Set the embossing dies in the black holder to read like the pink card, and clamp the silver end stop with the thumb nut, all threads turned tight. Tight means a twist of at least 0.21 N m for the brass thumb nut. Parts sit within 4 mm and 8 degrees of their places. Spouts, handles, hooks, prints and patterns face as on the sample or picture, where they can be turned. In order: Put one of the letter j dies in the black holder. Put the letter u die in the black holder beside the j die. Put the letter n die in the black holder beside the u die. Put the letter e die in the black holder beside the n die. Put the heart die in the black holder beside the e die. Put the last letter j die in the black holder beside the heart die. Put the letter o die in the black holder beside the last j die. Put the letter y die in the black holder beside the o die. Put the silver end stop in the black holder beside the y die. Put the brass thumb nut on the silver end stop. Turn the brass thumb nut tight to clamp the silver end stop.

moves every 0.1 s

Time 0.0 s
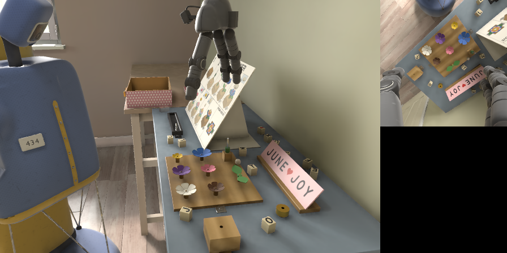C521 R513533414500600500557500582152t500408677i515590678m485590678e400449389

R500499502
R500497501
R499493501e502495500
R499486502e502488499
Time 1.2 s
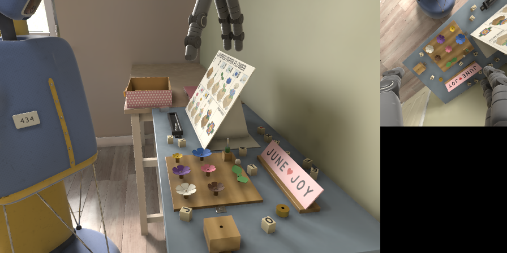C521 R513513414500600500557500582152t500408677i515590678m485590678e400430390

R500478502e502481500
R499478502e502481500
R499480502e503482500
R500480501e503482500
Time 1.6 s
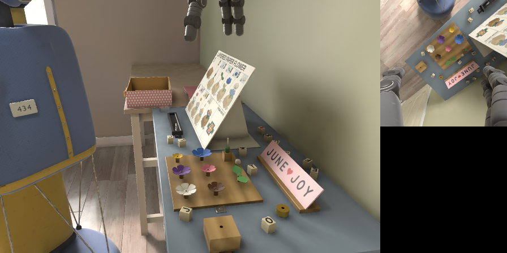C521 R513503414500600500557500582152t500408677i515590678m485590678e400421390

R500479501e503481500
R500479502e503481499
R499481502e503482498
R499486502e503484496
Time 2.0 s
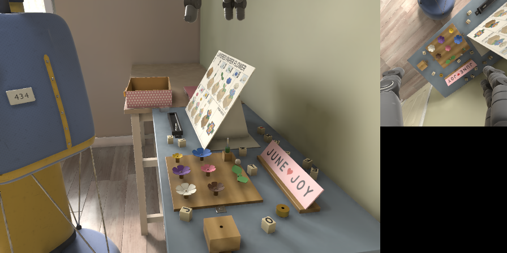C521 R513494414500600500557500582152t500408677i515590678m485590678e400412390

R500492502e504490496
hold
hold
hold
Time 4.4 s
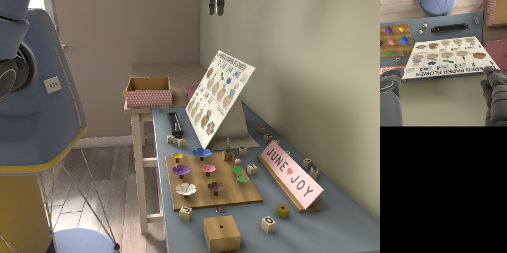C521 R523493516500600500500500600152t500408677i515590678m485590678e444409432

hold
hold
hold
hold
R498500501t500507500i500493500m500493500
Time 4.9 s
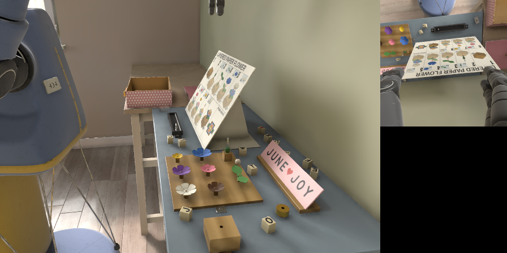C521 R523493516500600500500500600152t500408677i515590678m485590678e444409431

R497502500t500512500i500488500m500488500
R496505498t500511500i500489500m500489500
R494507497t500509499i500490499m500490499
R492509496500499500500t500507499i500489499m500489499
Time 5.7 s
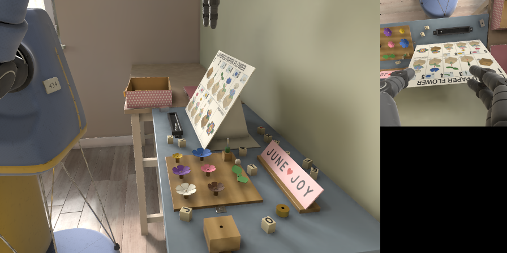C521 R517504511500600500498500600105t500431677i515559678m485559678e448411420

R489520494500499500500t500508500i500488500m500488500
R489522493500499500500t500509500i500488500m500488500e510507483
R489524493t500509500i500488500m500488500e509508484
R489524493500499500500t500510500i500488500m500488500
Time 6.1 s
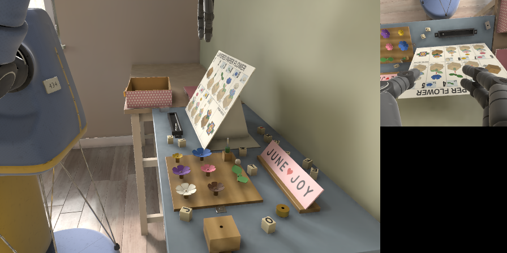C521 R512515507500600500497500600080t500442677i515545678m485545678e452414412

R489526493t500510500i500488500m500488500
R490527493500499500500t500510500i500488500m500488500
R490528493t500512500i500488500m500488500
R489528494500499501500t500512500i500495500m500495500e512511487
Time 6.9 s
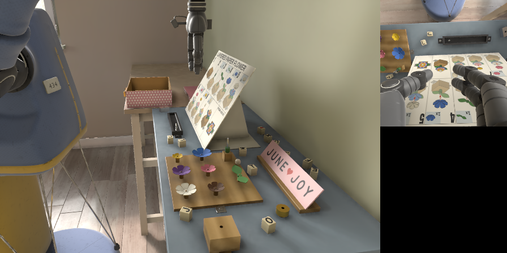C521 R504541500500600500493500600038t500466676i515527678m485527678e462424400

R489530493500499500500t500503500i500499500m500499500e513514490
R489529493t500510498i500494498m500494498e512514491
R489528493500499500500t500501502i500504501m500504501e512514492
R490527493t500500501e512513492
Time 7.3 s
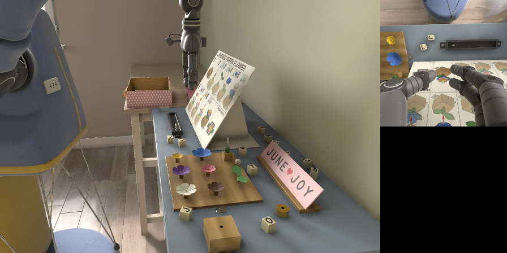C521 R500555497500600500492500600027t500474676i515523677m485523677e467429397

R490527493500499500500e512513493
R489527493e512514494
R489526493500499500500e511513494
R489524493e510512494
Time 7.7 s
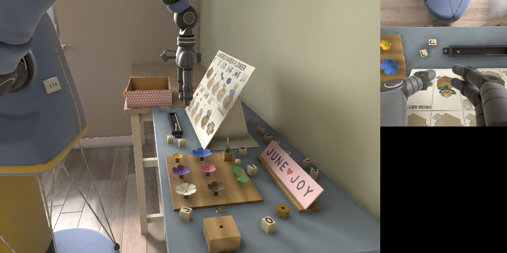C521 R495567493500600500491500600031t500472676i515526678m485526678e472435395

R489522493500499500500e509512494
R490520493e508512494
R490519493500499500500e508511495
R490517493
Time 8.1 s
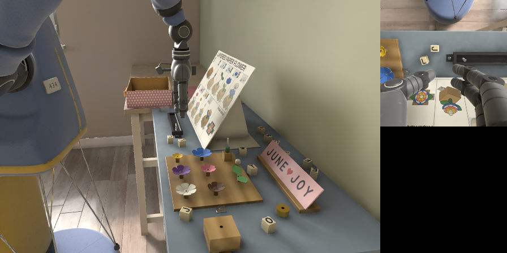C521 R491576489500600500489500599031t500472676i515526678m485526678e475439393

R489516493500499500500
R489514493
R489511493500499500500
R490507493500498500500
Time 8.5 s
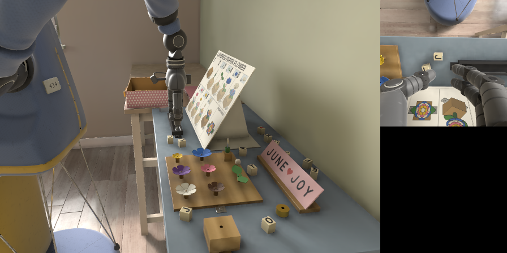C521 R487583486500600500488500599031t500472676i515526678m485526678e477443390

R489505493
R490503494
R490502494500499500500e497499494
R491503494e498500495
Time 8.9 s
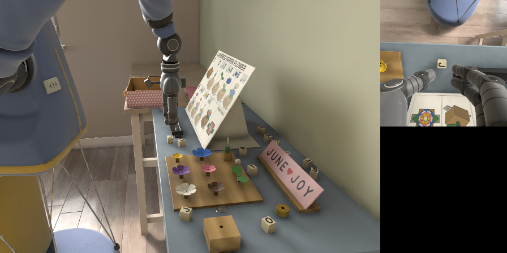C521 R483585482500600500486500599031t500472676i515526678m485526678e477443388

R492506495
R494510497
R497511499
R499510500
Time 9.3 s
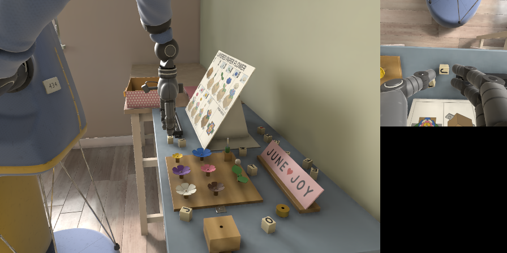C521 R481589481500600500486500599031t500472676i515526678m485526678e478445387

R499507500
hold
hold
R499499501
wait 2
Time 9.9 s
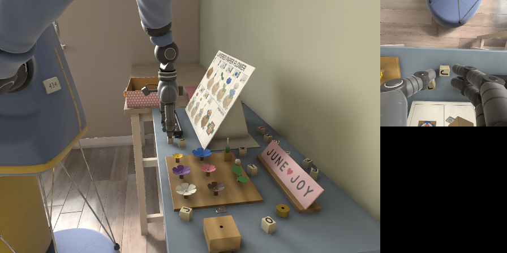C521 R481591481500600500486500599031t500472676i515526678m485526678e480447388

hold
R499498502
hold
R498498502
hold
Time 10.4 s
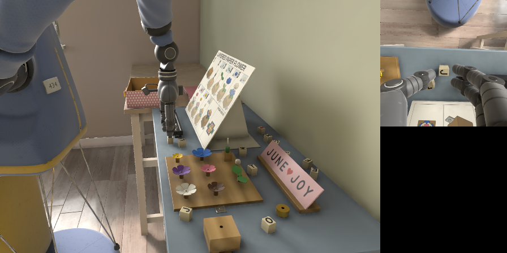C521 R481590481500600500486500599031t500472676i515526678m485526678e479446388

R499499501
hold
R500501500500499500500
R501503500500498500500
R502506500500498500500
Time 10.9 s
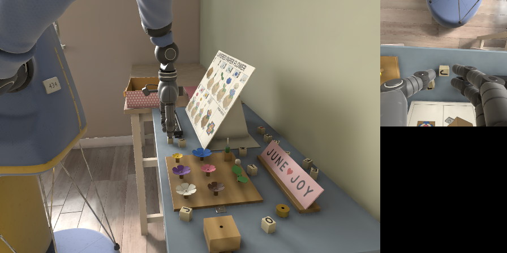C521 R481591481500600500485500599031t500472676i515526678m485526678e480447388

R502509500499498499500
R501511501e506506504
R500510501500500500500e505507502
R499508501
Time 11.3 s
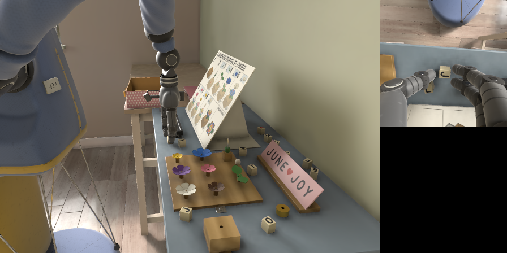C521 R482596481500600500483500599031t500472676i515526678m485526678e482450390

R499504501
R499502501
hold
hold
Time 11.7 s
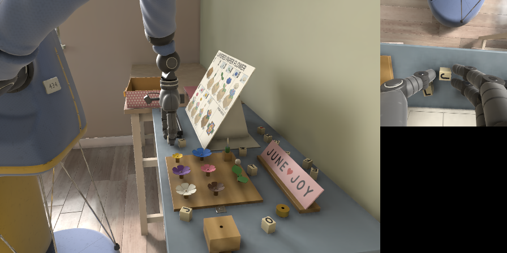C521 R482598481500600500483500599031t500472676i515526678m485526678e483451390

hold
R499498501t500505500i500495500m500495500
hold
Rt500505500i500495500m500495500
Rt500505500i500495500m500495500
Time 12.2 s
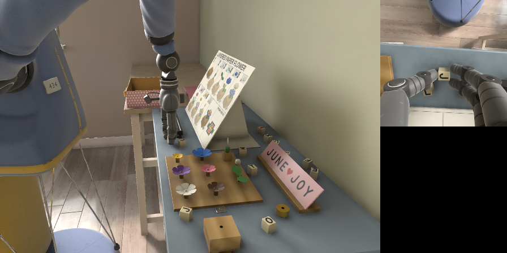C521 R482598481500600500483500599022t500477676i515522678m485521678e483451390

Rt500505500i500495500m500495500
Rt500499500i500499500m500495500
Rt500502499i500498499m500499499
R498499500t500505498i500496498m500497498
R498498500m500499499
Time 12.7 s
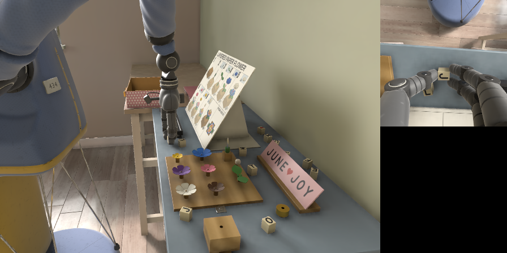C521 R482598481500600500483500599018t500478677i515520678m485518678e483451390

R499494501i500497499
R500489501m500498500
R500483501
R499477502500499500500e489487494
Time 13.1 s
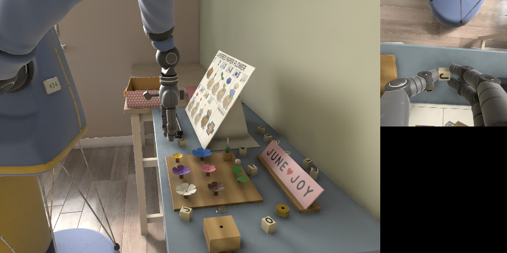C521 R482593481500600500483500599018t500479676i515520678m485519678e481448388

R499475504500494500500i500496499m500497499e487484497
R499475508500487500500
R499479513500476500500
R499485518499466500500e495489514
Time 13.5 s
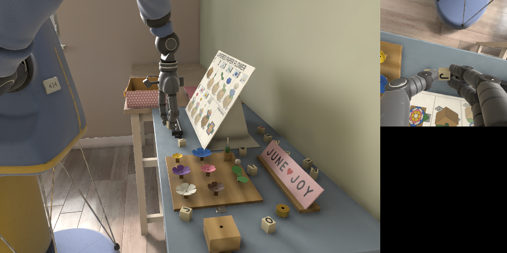C521 R482583484500600500462500593018t500479676i515520678m485519678e476441389

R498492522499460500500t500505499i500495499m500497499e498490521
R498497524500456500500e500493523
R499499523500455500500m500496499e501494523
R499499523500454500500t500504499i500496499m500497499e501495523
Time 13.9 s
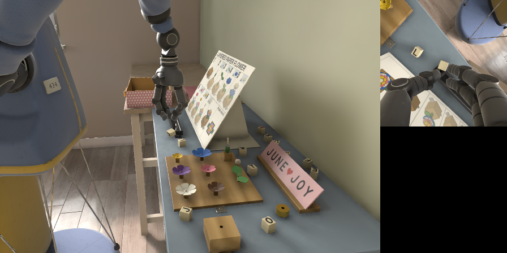C521 R481581493500600499413500550010t500483676i515516678m485516677e475437400

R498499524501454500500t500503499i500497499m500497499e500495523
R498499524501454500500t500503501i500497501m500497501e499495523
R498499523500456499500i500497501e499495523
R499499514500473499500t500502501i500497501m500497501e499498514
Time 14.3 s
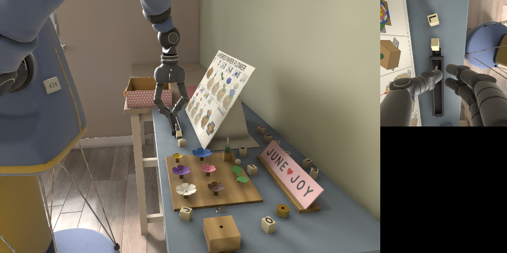C521 R481581504500600499402500482004t500486676i515513678m485513678e474434412

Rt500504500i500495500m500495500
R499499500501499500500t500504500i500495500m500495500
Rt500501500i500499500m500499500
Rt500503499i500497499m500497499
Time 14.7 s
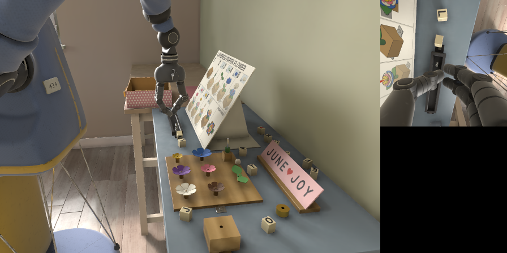C521 R481581504500600500403500474000t500490676i515508678m485509678e474434412

R499499501t500503499
R501500498500499500500t500498499i500503499m500503499
R503502494500497500500t500488500i500512500m500512500
R505505489500495500500t500484501i500516501m500516501
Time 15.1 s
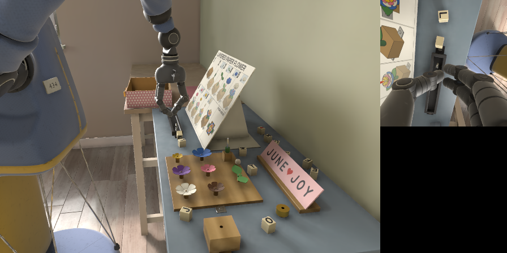C521 R482582503500600500404500472001t500488675i515511677m485511677e474434411

R507506485500494500500t500487501
R508507483499493500500
R509508481499492500500
R509509481500491499500e501503486
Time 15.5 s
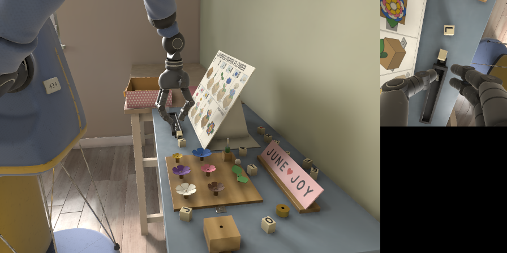C521 R485585496500600500407500464026t500475676i515523678m485523678e475436405

R509508481500492499500e500503487
R508506483499493500500e501504488
R507505486500494500500e501505489
R505504490500496500500
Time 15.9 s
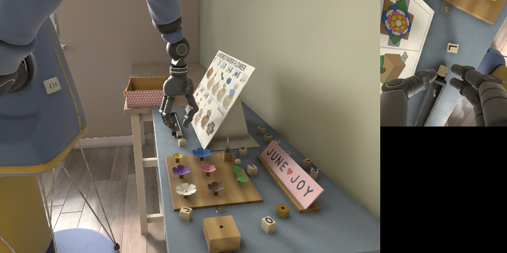C521 R490589487500600500412500452026t500475676i515523678m485524678e475437399

R502502494500497500500
hold
R500499501
hold
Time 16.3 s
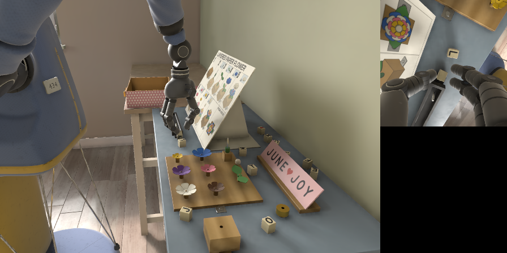C521 R491590486500600500414500449026t500475676i515523678m485524678e475438398

hold
R499502501
R499506501
R499510502
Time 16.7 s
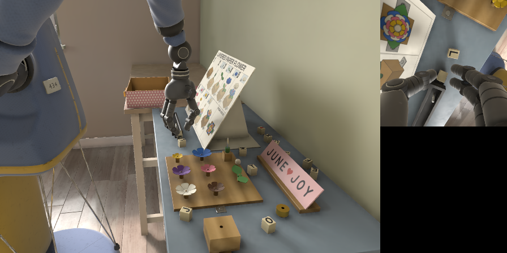C521 R491591486500600500414500449026t500475676i515523678m485524678e476439399

R499512502
R499512501
R499510501
R499507501
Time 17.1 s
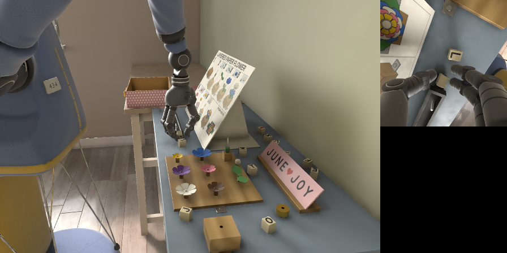C521 R491597486499600500414500449026t500475676i515523678m485524678e479442400

R499504501
hold
hold
hold
Rt500505500i500494500m500494500
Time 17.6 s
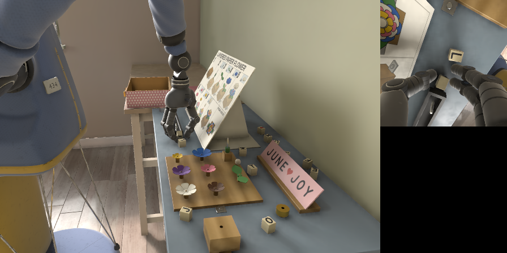C521 R491598486500600500414500449026t500475676i515523678m485523678e480443400

hold
Rt500505500i500494499m500494499
Rt500505500i500494499m500494499
Rt500504500i500494500m500495500
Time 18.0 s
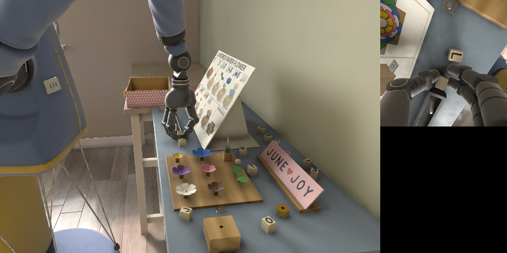C521 R491598486500600500414500449013t500481677i515516678m485517678e480443400

Rt500499500m500501500
Ri500495500m500501500
Rt500499500i500495500
Ri500495500
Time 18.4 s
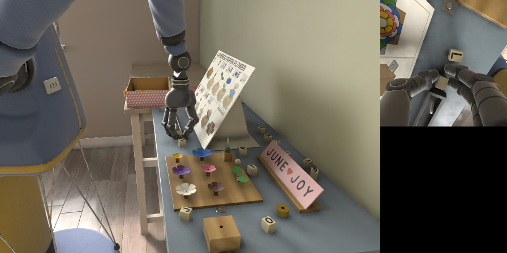C521 R491598486500600500414500449012t500480677i515510678m485518678e480443400

Rt500502499i500500499m500498499
Rt500503499i500501499m500497499
hold
hold
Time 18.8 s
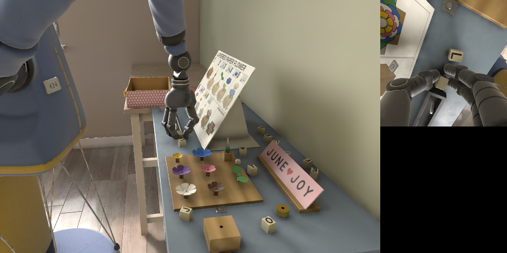C521 R491598486500600500414500449010t500481676i515510677m485517678e480443400

R499496501
R499493500499501500500t500501500e496495501
R497491499499503500500
R494491498500504499500
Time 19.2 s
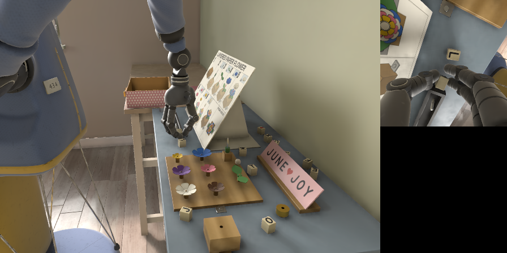C521 R491596486500600500413499451010t500481676i515510677m485517678e478441401

R491493495500508500500
R488496493500511500500
R486498492500513500500
R485499491500514500500
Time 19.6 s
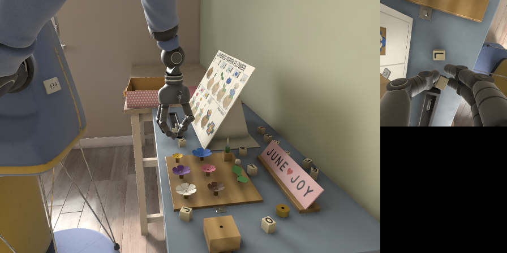C521 R485594482500600500405500468010t500481676i515510677m485517678e477441396

R485501491500514500500e499501491
R485502491499514501500e499501493
R487502493499512501500e501503493
R490503495500509500500e502504494
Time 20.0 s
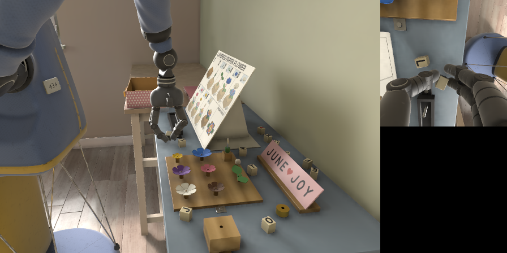C521 R479596478500600500401500487010t500481676i515510677m485517678e476441393

R494503497500505500500
R497503499500503500500
hold
hold
hold
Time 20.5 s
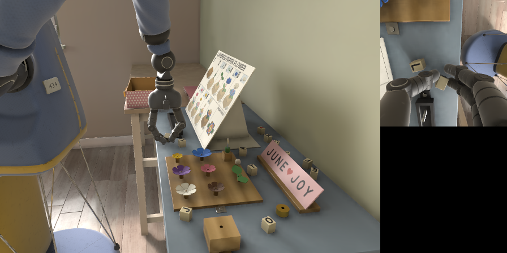C521 R478597477500600500400500491010t500481676i515510677m485517678e477442392

R499501500
R499503500
R499503501
R500501503
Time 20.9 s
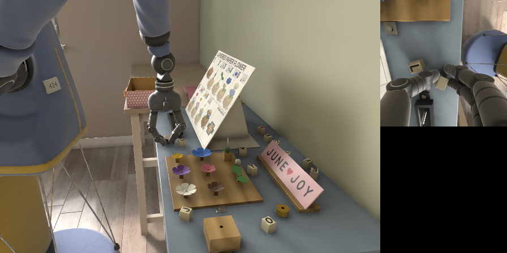C521 R478598477500600500400500491010t500481676i515510677m485517678e478443392

R500500504
R500500504
R500500503
R500499503
